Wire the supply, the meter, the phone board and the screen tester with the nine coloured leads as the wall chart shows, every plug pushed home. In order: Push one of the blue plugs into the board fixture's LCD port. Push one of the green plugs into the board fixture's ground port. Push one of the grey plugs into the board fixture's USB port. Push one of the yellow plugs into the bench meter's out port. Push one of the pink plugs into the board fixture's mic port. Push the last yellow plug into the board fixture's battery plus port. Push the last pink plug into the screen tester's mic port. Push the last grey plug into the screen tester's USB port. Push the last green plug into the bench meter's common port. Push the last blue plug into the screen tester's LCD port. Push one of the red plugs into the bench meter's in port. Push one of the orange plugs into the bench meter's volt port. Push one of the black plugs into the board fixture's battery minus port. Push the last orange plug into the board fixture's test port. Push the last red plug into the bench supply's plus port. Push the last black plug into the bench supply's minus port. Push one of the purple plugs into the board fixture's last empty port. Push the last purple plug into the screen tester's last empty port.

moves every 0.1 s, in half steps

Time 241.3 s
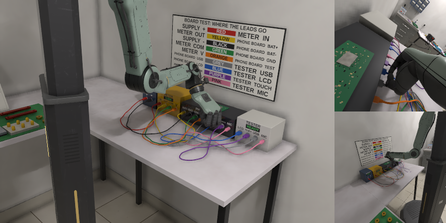C522 R551649583503600503562501422000t522546629i525562631m508552579r487550571e481579531

R514496516m500501497r500501497
R514496518t501505497i501494496m500502499
R517496519t502505498i501495497m500501502r500501500
R517496519m500500503r500500502
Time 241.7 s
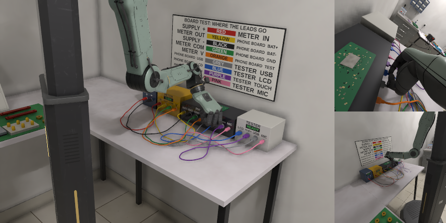C522 R552649584503600503562501422000t517546629i525562631m508553578r487551569e482579532

Rm500499504r500499503
Rr500499503
Ri501493496
Rt504506497
Rm500501499r500500499
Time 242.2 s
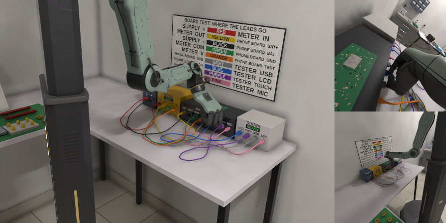C522 R552648584503600503562501422000t519546629i525563632m508552581r487550572e482578533

R504500505t504501498i501499497m500500501r500500501
R501500497t504492500i499511499m500501504r500499505
R498500495t503486500i498518499m499501505r500499507
R495496494t501486501i497518500m499501505r500499506
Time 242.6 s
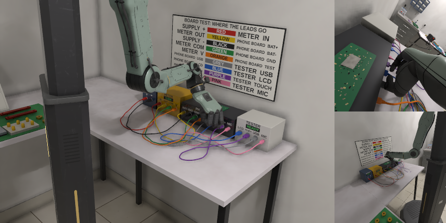C522 R552648584503600503563501422010t522536629i524577630m508554585r487549578e481579532

R490474493t500489502i498511500
R486448493500496500500t500496500i499503500m500500502
R471422498501492497500m500499503
R456404504504490494500t500501499i500499500
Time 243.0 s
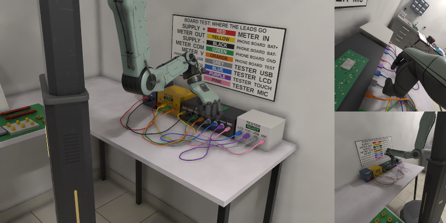C522 R547635583505600505566500425019t522529629i523583630m508553589r487548580e478580528

R442400513506484493500
R430406520506480493500
R416422527509476491500
R402440531512474492500
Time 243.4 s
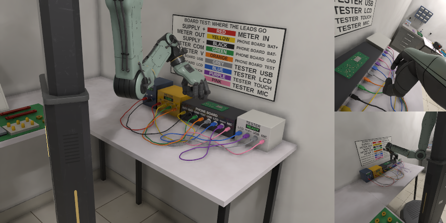C522 R531616588510599513577500436018t522530629i523583630m507553590r487548580e472581520

R397462533512474492500
R395482534512476492500
R391498536513476494500
R390508538511478495500
